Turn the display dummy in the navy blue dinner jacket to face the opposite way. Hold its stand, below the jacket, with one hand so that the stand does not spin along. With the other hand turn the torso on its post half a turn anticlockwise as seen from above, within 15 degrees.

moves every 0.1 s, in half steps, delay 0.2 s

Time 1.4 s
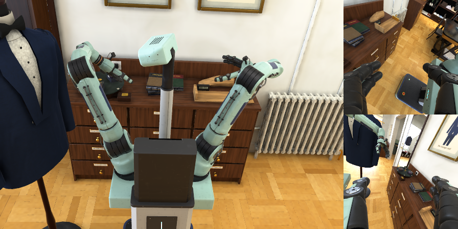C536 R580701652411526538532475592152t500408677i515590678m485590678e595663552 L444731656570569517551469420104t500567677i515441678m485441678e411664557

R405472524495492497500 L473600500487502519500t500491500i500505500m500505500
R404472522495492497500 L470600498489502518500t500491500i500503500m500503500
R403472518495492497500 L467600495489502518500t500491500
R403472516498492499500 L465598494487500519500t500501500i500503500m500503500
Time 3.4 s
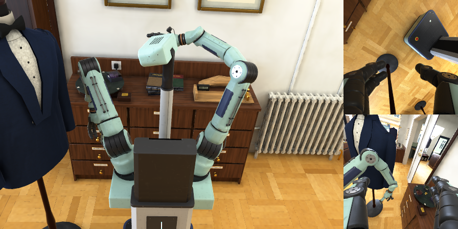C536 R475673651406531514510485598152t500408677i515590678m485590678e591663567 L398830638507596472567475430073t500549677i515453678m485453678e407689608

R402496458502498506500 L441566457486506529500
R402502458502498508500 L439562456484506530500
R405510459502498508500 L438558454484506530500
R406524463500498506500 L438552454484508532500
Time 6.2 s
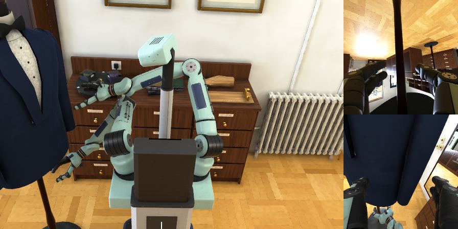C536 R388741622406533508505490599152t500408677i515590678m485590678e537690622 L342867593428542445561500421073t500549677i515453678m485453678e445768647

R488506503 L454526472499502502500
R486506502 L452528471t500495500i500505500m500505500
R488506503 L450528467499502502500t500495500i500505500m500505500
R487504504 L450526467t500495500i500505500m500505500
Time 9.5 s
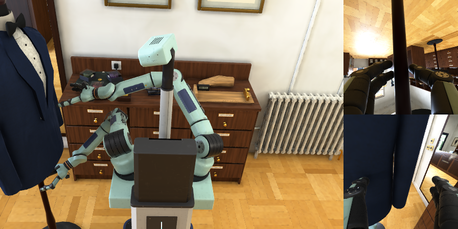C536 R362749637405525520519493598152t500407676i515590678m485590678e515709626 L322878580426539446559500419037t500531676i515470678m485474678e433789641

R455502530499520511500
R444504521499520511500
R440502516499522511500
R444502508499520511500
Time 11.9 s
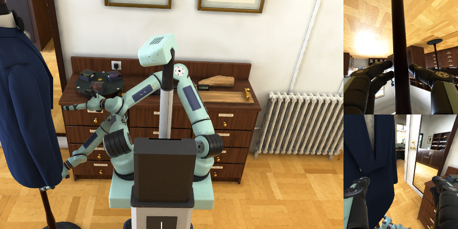C536 R386740609412521542544505590152t500408677i515590678m485590678e520698621 L322878580426539445559500419037t500531676i515470678m485474678e433789641

R526480392495496497500e490460451
R520480392495496497500e485462448
R516482391495494497500e480466446
R511484390495494497500e475470445
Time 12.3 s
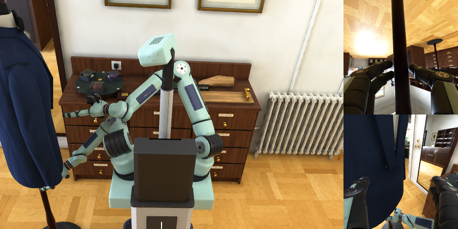C536 R393736587411524538541508591152t500408677i515590678m485590678e521689613 L322878580426539445559500419037t500531676i515470678m485474678e433789641

R507484389496496499500e470474442
R503490391494496500500e465480437
R499494390494496500500e462484436
R495496391494496500500e457490433
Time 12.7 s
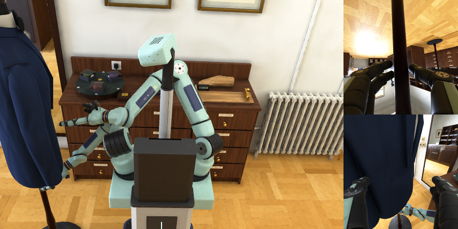C536 R395733564409526534537510592152t500408677i515590678m485590678e516683602 L322878580426539445559500419037t500531676i515470678m485474678e433789641

R490498388493498498500e452494431
R482502391493500498500e447502426
R473506393494502500500e443510421
R456510402492504500500e436520417
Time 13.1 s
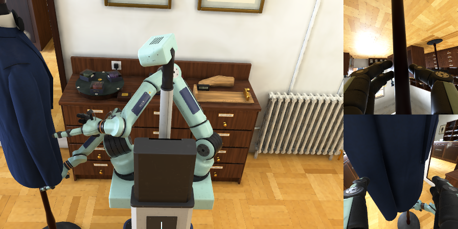C536 R393732540409528531536515592152t500408677i515590678m485590678e507681588 L322878580426539446559500419037t500531676i515470678m485474678e433789641

R443510413490508501500e433530415
R433512434490512501500e435540421
R431514458492512502500e442544432
R442512480495510504500e457538452
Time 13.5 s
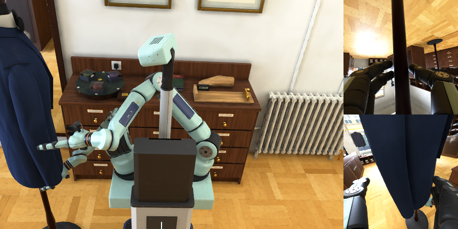C536 R383734521411530534540520589152t500408677i515590678m485590678e494684570 L322878580426539446559500419037t500531676i515470678m485474678e433789641

R457510494497508503500e470528469
R477504500e483516486
hold
hold
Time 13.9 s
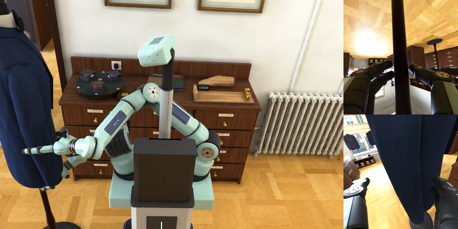C536 R372737516413531539547524585152t500408677i515590678m485590678e484692558 L322878580426539446559500419037t500531676i515470678m485474678e433789641

R502500501500500500500
R500500500
hold
hold
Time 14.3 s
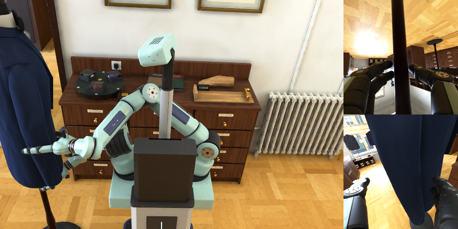C536 R372737517413530539547524585152t500408677i515590678m485590678e484693558 L322878580426539446559500419037t500531676i515470678m485474678e433789641

R527496507
R544494514502500499500
R512502532504500499500
R460518547506500498500e481526528
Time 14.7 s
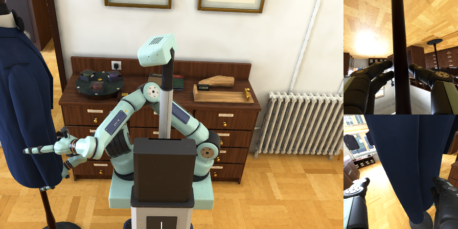C536 R375736517413530539547524585152t500408677i515590678m485590678e485692558 L322878580426539445559500419037t500531676i515470678m485474678e433789641

R429530550e466546525
R431528543502502501500e467546516
R456518536502500501500
R481508535502496499500
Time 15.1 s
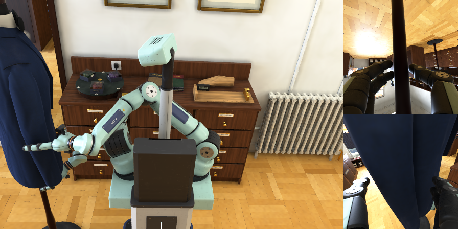C536 R367740526414530541547521585152t500408677i515590678m485590678e483695563 L322878580426539445559500419037t500531676i515470678m485474678e433789641

R506500536504494499500
R523496535503494497500
R540492542505492494500
R553490553507492494500t500504502e547468567
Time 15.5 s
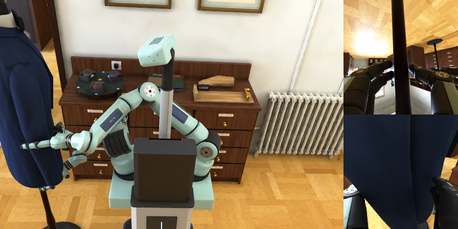C536 R364742532413530539545519587152t500405675i515590678m485590678e482698568 L322878580426539446559500419037t500531676i515470678m485474678e433789641

R564490569508492493500e560466576
R567490578508490491500t500506503e571466579
R561490586506492492500e573472578
R550490590505494494500t500507503e570480575
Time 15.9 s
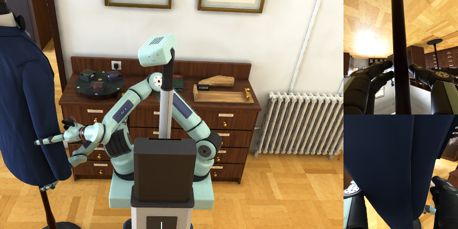C536 R376741543411531533538511592152t500404675i515590678m485590678e491691581 L322878580426539446559500419037t500531676i515470678m485474678e433789641

R542492594505498494500t500507503e569486569
R539492597505500494500t500508503e569492565
R537494597503498497500t500507503
R536494594503498497500
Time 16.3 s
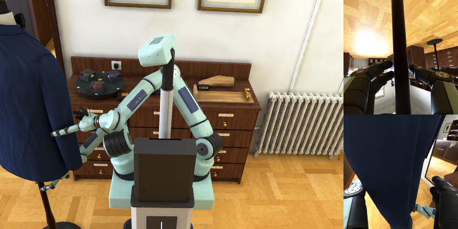C536 R387739560410534529533505594152t500408676i515590678m485590678e507686597 L322878580426539446559500419037t500531676i515470678m485474678e433789641

R536496592503498497500t500498499e570502554
R533498590503498497500t500496498e568508553
R526498595502498499500t500495498e563514552 Lt500481494i500516495m500515495
R518498595e558518548
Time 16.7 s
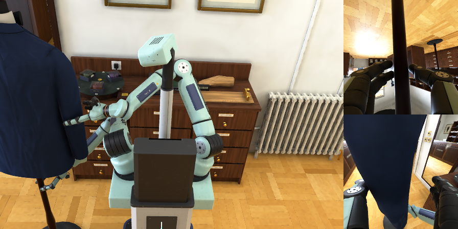C536 R394738580411535528531502595152t500412678i515590678m485590678e522686610 L322878580426539446559500419037t500531676i515470678m485474678e433789641

R510498597502500499500t500498500e550522543
R506500596502500501500t500499500
R497502597
R491502597t500501500
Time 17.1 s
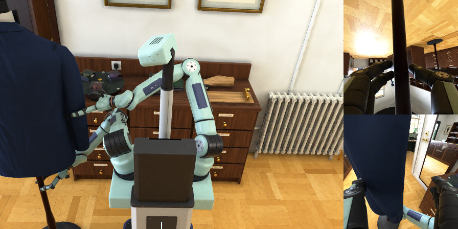C536 R398738600410534528530500595152t500406676i515590678m485590678e534690620 L322878580426539445559500419037t500531676i515470678m485474678e433789641

R484502594499500504500t500502501e518536534
R477502592e509544537
R471502592500500506500t500502501
R464502590500500506500t500503501
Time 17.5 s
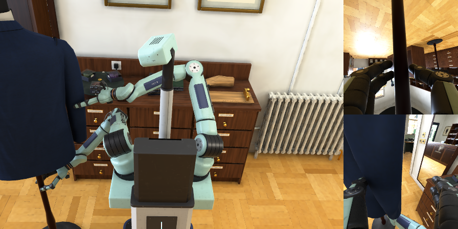C536 R395739619410533528530501595152t500406676i515590678m485590678e540695627 L322878580426539445559500419037t500531676i515470678m485474678e433789641

R458502583500502506500
R451502579500502508500t500502500
R448502572500500508500t500502500e464548519
R450504565498500509500e463546515
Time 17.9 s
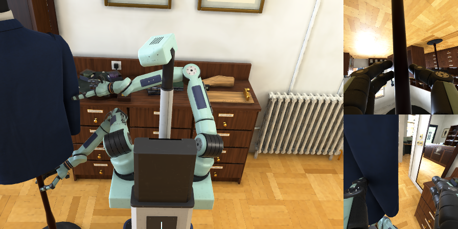C536 R387739638409529528530502595152t500408677i515590678m485590678e538703632 L322878580426539445559500419037t500531676i515470678m485474678e433789641

R453504552e461540509
R458502540500502506500t500499500e462534505
R463500530500502506500e467528501
R469500524
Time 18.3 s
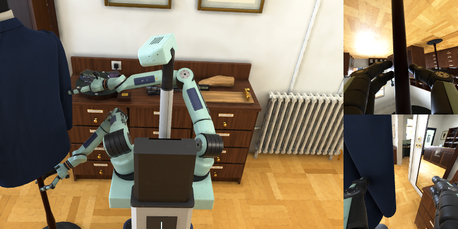C536 R376740651407525528530505595152t500409677i515590678m485590678e530712635 L322878580426539445559500419037t500531676i515470678m485474678e433789641

R476502518501500504500
R483500511501500504500
R492500507
hold
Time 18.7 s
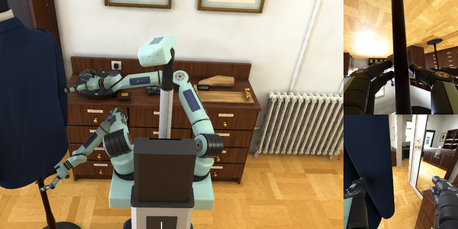C536 R370740655407523528530505595152t500408676i515590678m485590678e524716634 L322878580426539445559500419037t500531676i515470678m485474678e433789641

hold
hold
R515498495 Lt500486496i500512496m500512496
R534496488 Lt500495499i500504499m500504499
R554490484499498498500 Lt500501500i500499500m500499500
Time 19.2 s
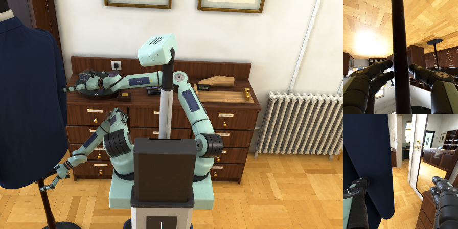C536 R369740656407522528530505595152t500408676i515590678m485590678e523717635 L322878580426539445559500419037t500531676i515470678m485474678e433789641

R565486481 L505500503
R571482479 L517500509i500499500m500499500
R573482478500498500500e571478508 L533500521t500500499i500499500m500499500
R572478481e570478504 L553498537499500498500t500502500i500497500m500498500
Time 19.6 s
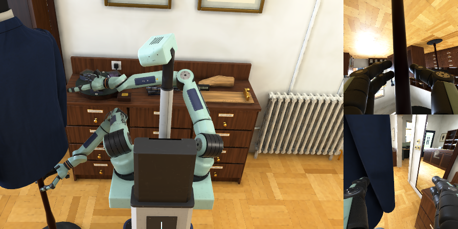C536 R379738653407523528530505595152t500408676i515590678m485590678e533714637 L322878580426539445559500419041t500534677i515469678m485472678e433789641

R572478481499498498500e570474498 L566498547t500506500i500494500m500493499
R572480481e571470494 L570500554502502499500t500510500i500491500m500489500
R569482480 L572500554t500511500i500489500m500487500
R559486482499498498500 L574498551t500512500i500488500m500487500
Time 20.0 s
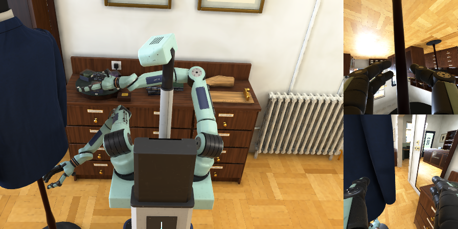C536 R395734649406523527529505596152t500408676i515590678m485590678e548709638 L332878587426539446559499419046t500536676i515466678m485469678e440784644

R546490486 L571496550t500512500i500488500m500487500
R527494492 L561496543499500498500t500512500i500488500m500488500e527466507
L550498533t500512500i500488500m500488500
L528500517t500512500i500488500m500488500
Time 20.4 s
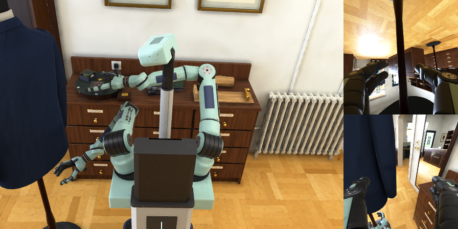C536 R407731645406523526528505596152t500408676i515590678m485590678e560704636 L347877598425540447558500419074t500549676i515453678m485453678e450778646

Lt500512500i500488500m500488500
Lt500512500i500488500m500488500
Lt500511500i500488500m500488500
Lt500511500i500488500m500488500
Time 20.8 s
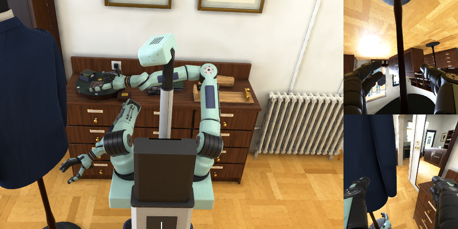C536 R408731645406524526528505596152t500408676i515590678m485590678e561703635 L354877603425540447558500418102t500564677i515439678m485439678e453774646

R500500500 Lt500511500i500488500m500488500
Lt500511500i500488500m500488500
Lt500512500i500489500m500489500
Lt500507501i500489500m500489500
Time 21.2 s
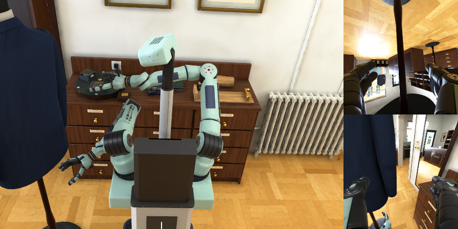C536 R408731645406524526528505596152t500408676i515590678m485590678e561703635 L354877603426540447558499419130t500577677i515424679m485425678e453774646

hold
Lt500504500
hold
hold
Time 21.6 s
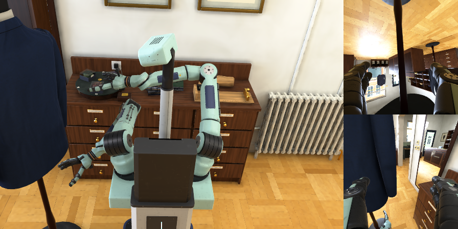C536 R408731645406524526528505596152t500408676i515590678m485590678e561703635 L354877603426540447558500419152t500588677i515410678m485410678e453774646

hold
hold
hold
hold
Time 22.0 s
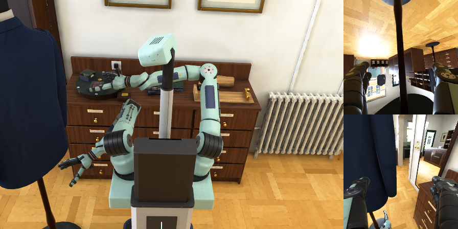C536 R408731645406524526528505596152t500408676i515590678m485590678e561703635 L354877603426540447558500419152t500592677i515409678m485410678e453774646

hold
hold
hold
hold
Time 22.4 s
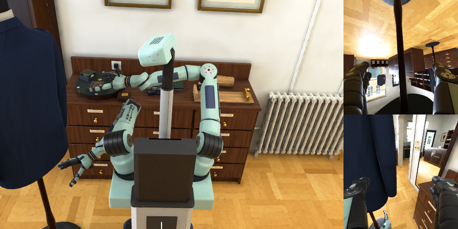C536 R408731645406524526528505596152t500408676i515590678m485590678e561703635 L354877603426540447558500419152t500592677i515409678m485410678e453774646

done
